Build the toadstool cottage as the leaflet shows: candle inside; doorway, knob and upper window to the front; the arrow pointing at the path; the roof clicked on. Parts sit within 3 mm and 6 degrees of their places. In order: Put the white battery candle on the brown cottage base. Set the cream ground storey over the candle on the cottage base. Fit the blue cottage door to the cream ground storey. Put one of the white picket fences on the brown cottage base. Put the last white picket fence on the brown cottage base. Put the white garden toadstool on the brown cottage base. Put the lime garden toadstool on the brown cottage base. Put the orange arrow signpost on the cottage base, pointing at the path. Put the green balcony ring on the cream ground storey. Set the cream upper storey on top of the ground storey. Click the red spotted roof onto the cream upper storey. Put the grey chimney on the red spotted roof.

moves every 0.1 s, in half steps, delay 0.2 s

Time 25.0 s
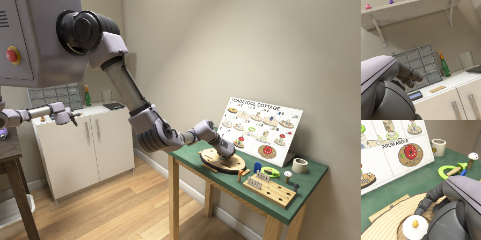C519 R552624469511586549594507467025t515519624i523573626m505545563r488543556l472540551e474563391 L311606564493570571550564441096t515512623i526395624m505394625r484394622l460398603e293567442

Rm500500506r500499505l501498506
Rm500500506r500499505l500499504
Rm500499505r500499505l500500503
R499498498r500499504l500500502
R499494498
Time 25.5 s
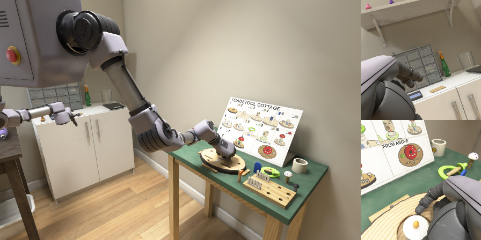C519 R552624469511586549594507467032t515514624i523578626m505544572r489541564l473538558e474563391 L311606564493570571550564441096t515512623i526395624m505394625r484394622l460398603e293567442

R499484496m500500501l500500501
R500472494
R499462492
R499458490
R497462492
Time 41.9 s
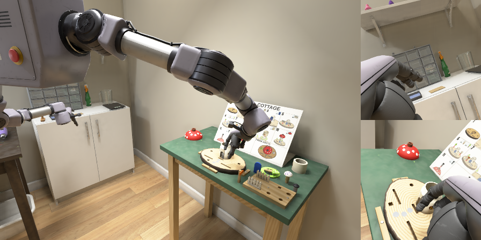C519 R551604442469595501510503599040t515509624i524583625m505543574r489540566l473538559e516512374 L315606565493570571550564441096t515512623i526395624m505394625r484394622l460398603e298567444

B538450501
B538449501
B536452501
B533457501
B526466501
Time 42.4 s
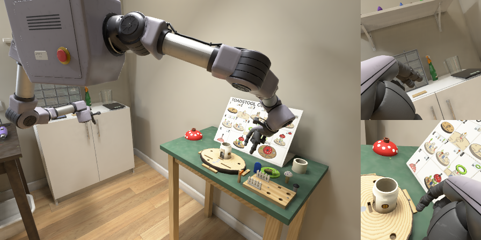C519 R580604452469595501510503599040t515509624i524583625m505543574r489540566l473538559e545513384 L344606575493570571550564441096t515512623i526395624m505394625r484394622l460398603e327567453

B518476501
B509488500
hold
hold
hold
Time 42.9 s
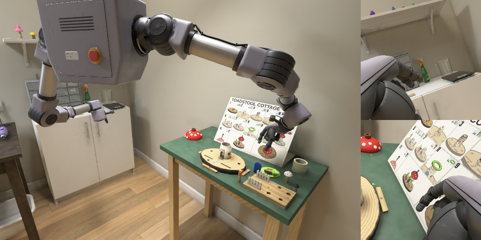C519 R594604457469595501510503599040t515509624i524583625m505543574r489540566l473538559e558513389 L357606580493570571550564442096t515512623i526395624m505394625r484394622l460398603e340567457

hold
hold
hold
R499498498500492500500i500499500
R499496496500482500500t500504500i499495500
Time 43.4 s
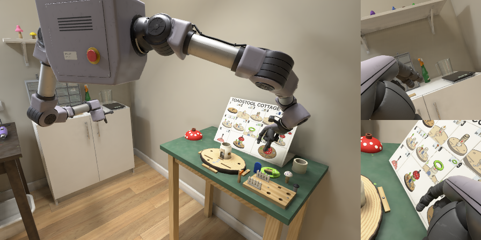C519 R593604457469595501510503599040t515509624i524583625m505543574r489540566l473538559e557512388 L356606579493570571550564442096t515512623i526395624m505394625r484394622l460398603e339567457

R497496491501468497500
R497496486501454497500t500504500i499495500
R499498484501440496500t500503500
R496502482501432496500t500503500
R494508483501434497500t500503500i500499500
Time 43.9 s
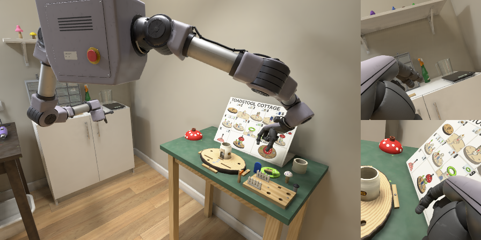C519 R593603454473596492478502598032t515513624i523577626m505543574r489540566l473538559e556520393 L356606579493570571550564442096t515512623i526395624m505394625r484394622l460398603e339567457

R494512483501442497500t500505500i499493499m500500499
R496510489499460498500t500500501i500499500m500501500
R497508491499474498500t500501500i500501500m500500501
Rt500499500m500500501
hold
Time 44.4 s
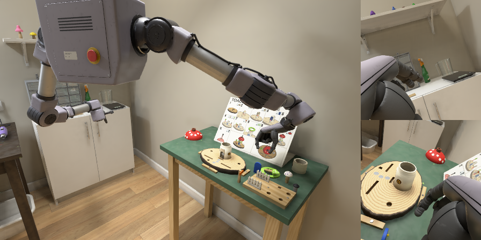C519 R592605450481597483439502579028t515516625i523575625m505544574r489540566l473538559e554530404 L356606579493570571550564442096t515512623i526395624m505394625r484394622l460398603e339567457

hold
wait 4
R497500499
hold
hold
hold
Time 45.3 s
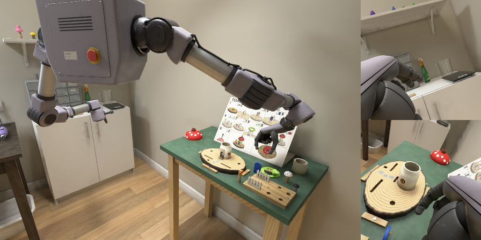C519 R591606450481597483438502578029t515516624i523576625m505543575r489540566l473538559e554530403 L356606579493570571550564442096t515512623i526395624m505394625r484394622l460398603e339567457

R497508497
R493518492
R484534484500502500500
R478546480
R475554477500504500500
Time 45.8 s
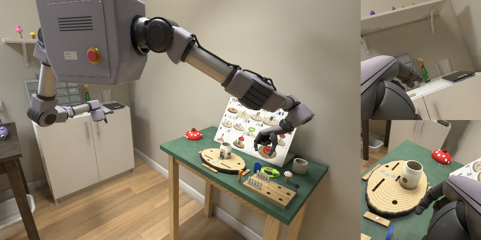C519 R590609448481597483438502579029t515516624i523576625m505543575r489540566l473538559e553531402 L356606579493570571550564442096t515512623i526395624m505394625r484394622l460398603e339567457

R478552480
R484544484500502500500
R489534491
R494522496
R497512497
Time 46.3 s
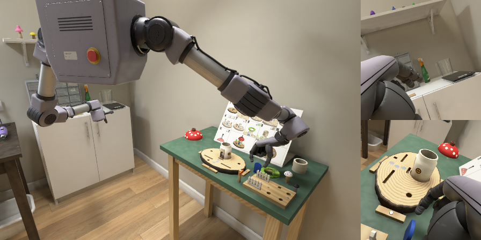C519 R585621444480597483440502580029t515516624i523576625m505543575r489540566l473538559e549537401 L356606579493570571550564442096t515512623i526395624m505394625r484394622l460398603e339567457

R499506498
hold
hold
hold
Rt500502500i500499500
Rt500506500i500495500
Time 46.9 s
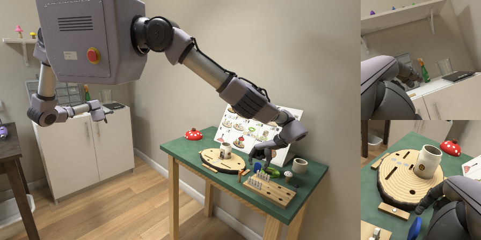C519 R584623443480597483440502580029t515516624i523576625m505543575r489540566l473538559e549538402 L356606579493570571550564442096t515512623i526395624m505394625r484394622l460398603e339567457

Rt500509500i499492500
Rt500511500i499490500
Rt500510500i499490500
Rt501503499i500497499m500500499
Rt501508498i499492498m500500497r500500498l500500498
R500500500t502513496i499488496r500500497
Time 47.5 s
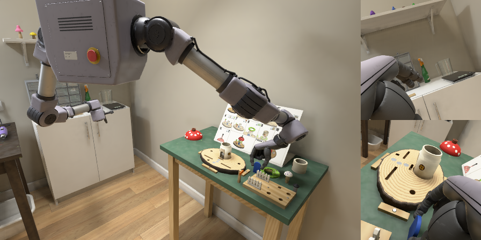C519 R584623443481597483440502580014t515526625i522567626m505544574r489540566l473538559e549538402 L356606579493570571550564442096t515512623i526395624m505394625r484394622l460398603e339567457

Rm500500497l500500497
R500496500t502514496i499486496m500500497r500500497
R500492500t502513497m500500497r500500497l500500498
R502486499m500500497l500500498
R502480499m500500497r500500497l500500498
